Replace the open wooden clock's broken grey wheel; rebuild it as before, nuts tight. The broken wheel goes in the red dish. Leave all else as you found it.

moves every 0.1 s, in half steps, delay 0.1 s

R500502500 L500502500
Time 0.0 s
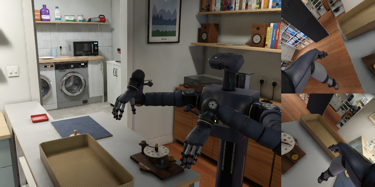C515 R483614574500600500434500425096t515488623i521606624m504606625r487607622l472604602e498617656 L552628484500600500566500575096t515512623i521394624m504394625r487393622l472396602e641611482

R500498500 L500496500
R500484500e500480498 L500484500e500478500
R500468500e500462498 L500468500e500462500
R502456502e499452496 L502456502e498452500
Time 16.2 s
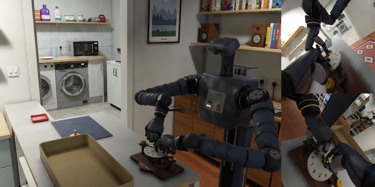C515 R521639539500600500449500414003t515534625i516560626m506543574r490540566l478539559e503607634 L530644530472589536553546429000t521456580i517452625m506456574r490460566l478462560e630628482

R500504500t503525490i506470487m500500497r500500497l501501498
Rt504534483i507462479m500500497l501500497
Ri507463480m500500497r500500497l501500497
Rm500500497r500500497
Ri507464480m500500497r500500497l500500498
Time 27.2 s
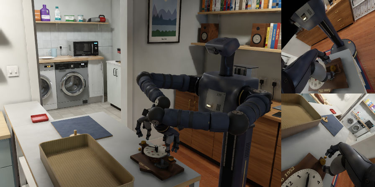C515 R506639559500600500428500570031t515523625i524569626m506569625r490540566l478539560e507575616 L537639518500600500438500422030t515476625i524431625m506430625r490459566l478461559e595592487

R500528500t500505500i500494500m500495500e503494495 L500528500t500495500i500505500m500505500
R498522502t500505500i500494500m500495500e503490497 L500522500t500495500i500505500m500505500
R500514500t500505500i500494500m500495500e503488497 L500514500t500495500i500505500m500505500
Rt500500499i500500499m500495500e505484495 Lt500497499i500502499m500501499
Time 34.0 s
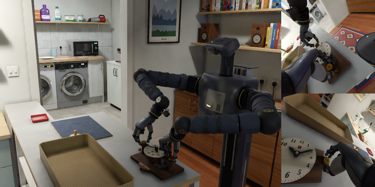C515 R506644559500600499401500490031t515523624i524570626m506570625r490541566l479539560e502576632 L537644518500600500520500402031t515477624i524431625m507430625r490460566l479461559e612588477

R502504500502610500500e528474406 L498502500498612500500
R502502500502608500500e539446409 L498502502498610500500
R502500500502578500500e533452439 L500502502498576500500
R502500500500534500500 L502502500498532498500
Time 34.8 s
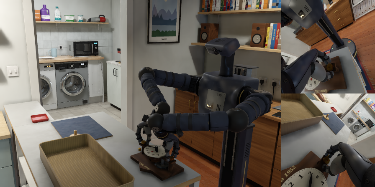C515 R506644559500600500429500570031t515523624i524570626m506570625r490541566l479539560e509569614 L537644518500600500438500422031t515477624i524431625m507430625r490460566l479461559e594588488

R500502500t500504500i500494500m500495500 Lt500495500i500504500m499504500
L500504500
R498502500t500504500i500493500m500495500 Lt500495500i500504500m500504500
Rt500504500i500494500m500495500 Lt500495500i500504500m500504500
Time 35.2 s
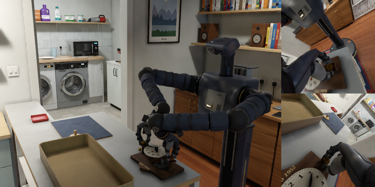C515 R506645559500600500429500570023t515527624i524564626m506565625r490541566l479539560e509569614 L537644518500600500438500422023t515473624i524434625m506434625r490460566l479461559e594588488

Rt500499500i500493500m500495500 Lt500501500i500504500m500504500
Ri499498499m500495500 Lt500501500i500505500m500504500
Rt500505499i499497499m500499499r500500499 Lt500495499i500501500m500501500
Rt501511498i499496498m500498498r500500497l500500498 Lt501489497i499502499m500501499r500500498l500499498
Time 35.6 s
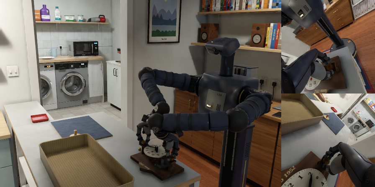C515 R506644560500600500429500570021t515526624i524561626m506561626r490541566l479539560e509569614 L537644518500600500438500422021t515473625i524437626m506437625r490460566l479461559e594588488

R502502498500486500500t501514497i499494498m500496498l501500497 L500504498500486500500t501485496i499503498m500503498r500500497l501500497
R500502500500444500500t501512497i499493498m500495498r500500497 L500502500500444500500t501488497i499504498m500504498r500500497l501499497e540496468
R500500500500406500500r500500497l501501497 L500502502500408502500t501489497i499506498m500506498r500500497l501499497
R500500500500392500500r500500497e486468573 L502502502500394502500r500500497e589492447
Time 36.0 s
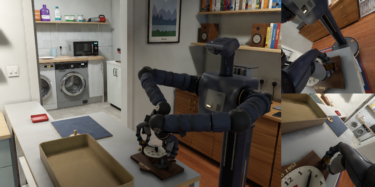C515 R506645559500600500412500547018t515528624i524560626m506562625r490540563l479540557e507566620 L537645518500600499463500407019t515470624i524436625m506436625r490460563l479460556e602589482

R500502500500392500500r500500497l500500498 L500502500500390500500r500500497l500500498
R500502502498392500500r500501497l500500498 L498502500500390500500e590474463
R500502502498396500500e487494599 L498502500500394502500t502489497i499505499r500499497l500500498
R500500502500410500500r500501497l500501498 L498500500500410502500
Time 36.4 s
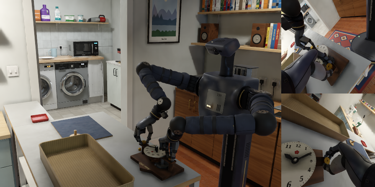C515 R506645559500600500406500466018t516529624i524561626m506562625r490541559l479540554e504564640 L537645518500600499543499410018t514470624i524437625m507436625r490460560l479460554e621583474

R498502500500424500500 L498502498502424502500
R498502500500430500500e501500559 L500502498502428502500r500499498l500499498
R498502500500436498500t500511497r500501499l500501498 L500502500500434500500
R498502500500440498500e510478528 L500502500500438500500e503464505
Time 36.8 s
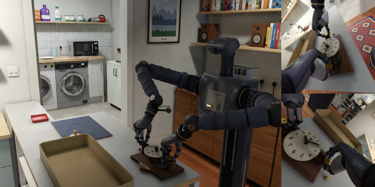C515 R506644559500600501441500420018t516528624i524561626m506562625r490542557l478541552e504564652 L537644518500600500586500448018t515470624i524437625m507436625r490458557l478459551e626573474

R498502500500442498500 L500502500500440500500e506498499
R498502500500444500500 L500502500500442500500e499520496
R498502500500448500500e501502512 L498502498500446500500
R496502501500450500500e491536523 L498502498500448500500
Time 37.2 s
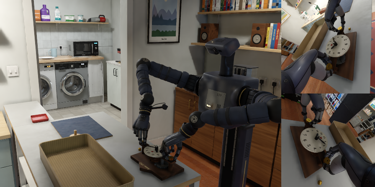C515 R506644559500600500481500402018t516528624i524561626m506562625r490542556l478542551e505561655 L537644518500600500599500490018t515470624i524437625m507436625r490458556l478459551e626575473

R496502499500452500500e485564524 L498502500500448500500
R496502499500450500500e484576520 L498502498500448500500
R498502500502438498500 L500502498500438500500
R498502500502426498500 L500504498500426500500
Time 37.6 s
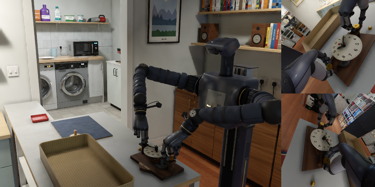C515 R506644559499600500520500402018t516529624i524561626m506562625r490542556l478542551e502576658 L537644518500600500595500530019t515470624i524437625m507436625r490458556l478459551e619575475

R500502500500418498500 L500504498500418500500e432496527
R500502500502406498500 L500502498500406500500
R500502500502394500500 L500502498500394500500e411504549
R500502500502390498500t499510498r499501499 L500504498500390498500e415504552
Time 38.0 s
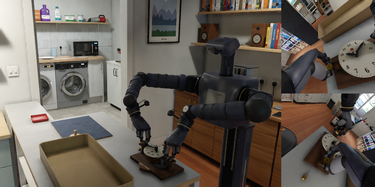C515 R506644559499600500576501435018t516529624i524561626m506562625r490542556l478542551e500586646 L537644518499600500556500583019t516470624i524437625m507437625r490458556l478459551e602576483

R500502500502390498500 L502504498500390498500e420478563
R500502500502388500500 L502504498500390498500e430446571
R500502500502402500500 L502502498500404498500e448452561
R502502500504446499500 L502502498500446500500
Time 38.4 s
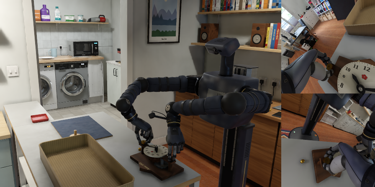C515 R506644559500600499599500512018t515529624i524561626m506563625r490543555l478542550e503588625 L536644518500600500478500597018t515471624i523437625m507437625r490458556l478459551e587570496

R502502498504482499500 L502502498500484500500
hold
R502502500
Rt500506498i499495498m500496498 Lt500492498i500502499m500503498r500499500
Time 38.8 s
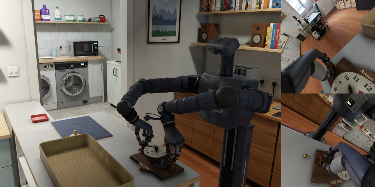C515 R506644560501600500596499527018t515529624i524561626m506562625r490543555l478542550e503588623 L536644518500600499463501593019t515471624i523438625m507437625r490458556l478459551e586569497

Rt500502500i500499500m500499500 Lt500498500i500501500m500501500r500499500
R500502498500514500500t500499500i500501500m500501500 L500502498500514500500t500501500i500499500m500499500r500501500
R500502498500556502500t500498500i500503500m500503500 L500502498500556500500t500502500i500497500m500497500r500501500
R500502500500594502500t500497500i500504500m500504500e480494586 L500502498500594500500t500503500i500496500m500496500e546470467
R500502502500608500500t500495500i499506500m500505500r500499501l500500501 L500502500500608500500t500503500i500496500m500496500
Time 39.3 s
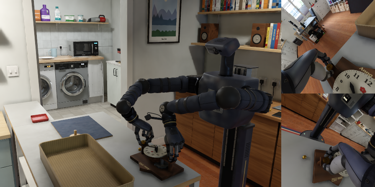C515 R505645559499600501600501499023t515527624i525564626m506565625r490543555l478542550e501588632 L536645518500600499490501600024t515474625i524436625m507435625r490458556l478459551e591566494

R500500502498610498500t500497500i499508499r500498504l500498504e491484607 L500502502500610500500e571476451
R500500500498610500500t500499500i499505499l501498506 L502502502500610500500t500501500i500498500m500498500r500500503l500500503
R500500500498606500500i500501500r500499506l501499503e505466585 L502500500500606500500i500498500r500501504l500501503e587492450
R502500500498590498500i500499500l501498503e508454564 L502502500502592500500m500499500l501502506
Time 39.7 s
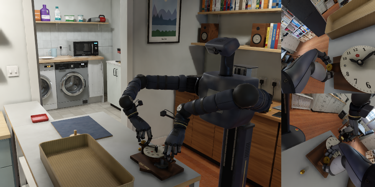C515 R505645559499600501566501425032t515524624i524571625m506570626r490541560l478540555e500583653 L536644518500600499567500574030t515476625i524432625m507432625r490459558l478459552e608564483

R502502500498578500500r500499504l501498503 L500500500502578502500r500501505l500501503
R502504500500572500500r500499503e512436518 L498502500500570502500l500500503
R500502500500564498500r500500502 L500504498500564502500r500500504l500500502
R500500500500558500500r500500502l500501501 L500502498502558500500l501501502e532484495
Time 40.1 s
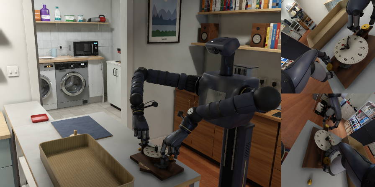C515 R505645559500600501514501401031t515524624i524570625m506570626r490540565l479538558e503571658 L536645518500600499597500523031t515476625i524431625m507431625r491460564l478460557e620565477

R502502500500556500500e505472497 L500500500500554500500r500500502l500500502e516466507
R502502500500554500500l500501501e497512505 L500502502500552500500l500500501
R498502500500552500500e493530506 L500502500500550500500
R498502498500550500500e494532499 L498502498500550500500e511508493
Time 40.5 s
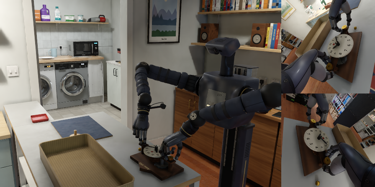C515 R506644560500600501473501404031t515524624i524570625m506570626r490540566l478539559e503570658 L537644518500600500598500482031t515476625i524431625m507431625r491460566l478461559e622559479

R500502498500550500500 L498502498500550500500e514546480
R500500498500550500500 L500502498500550500500e515572474
R500502498500556500500 L502502500500556500500e513588475
R502502500500568500500 L502504500500568500500e498594484
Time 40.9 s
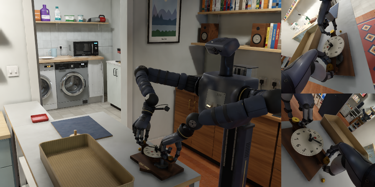C515 R505644559500600500438501421031t515524624i524570625m506570626r490540566l478539560e502573653 L536644518500600499585499447031t515476625i524431625m507431625r491460566l478461559e625573474

R500502500500576500500 L502504500500576500500
R500504500500588500500 L500502500500588500500
R500504500500600500500e505500405 L498502500500602500500
R500504500502608500500 L500504500500610500500
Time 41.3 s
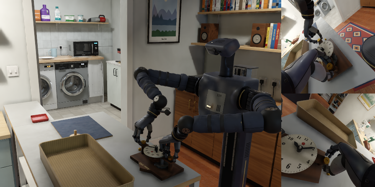C515 R506644559500600499404500472031t515524624i524570625m506570626r490540566l478539560e502574637 L536644518500600499538499408031t515476625i524431625m507431625r491460566l478461559e615586476

R500504500502610500500e516508406 L500502500500610500500
R502504500502610500500e527482410 L500504502498610500500
R502502500502606500500e536460414 L500502502498608500500
R502500500502572500500 L500502500498574498500
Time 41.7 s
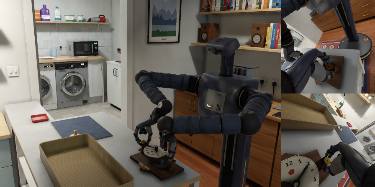C515 R505645559500600500414500552031t515524624i524570625m506570626r490540566l478539560e507572617 L536644518499600501457500410031t515476625i524431625m507431625r491460566l478461559e597589486

R502500500502530500500e510488481
hold
L502500500498500500500
hold
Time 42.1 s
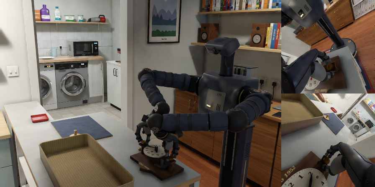C515 R506644559500600501429500570031t515524624i524570625m506570626r490540566l478539560e508571614 L536644518500600500438500421031t515476625i524431625m507431625r491460566l478461559e594588488

Rt500503500i500498500m500497500 L500502500t500497500i500501501m500502501
Rt500505500i500495500m500494500 Lt500494500i500504501m500504501
R500502502t500505500 Li500505500m500505500
R500502502498500500500t500505500i500495500m500494500 Lt500495500i500507500m500506500
